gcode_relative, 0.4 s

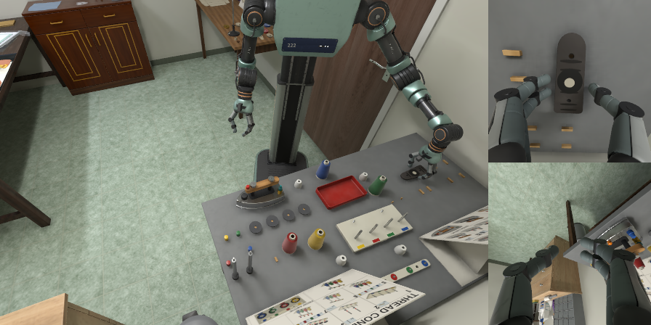R 390 -277 189, 39 -11 -91, 36 93 5, 32, tips 0 -25 145, 12 24 147, -12 24 147. L 429 557 35, 0 0 -100, -90 -43 0, 57, tips 0 38 146, 12 -36 147, -12 -36 147. Base. Camera 1218 -188 942, -65 -6 -76, -8 100 0

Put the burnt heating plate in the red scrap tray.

T1 G91 G1 X0.0 Y0.0 Z0.0 A0.0 B0.0 C0.0 S32.3
T2 G91 G1 X-0.9 Y-0.5 Z-11.7 A0.0 B0.0 C0.0 S57.0
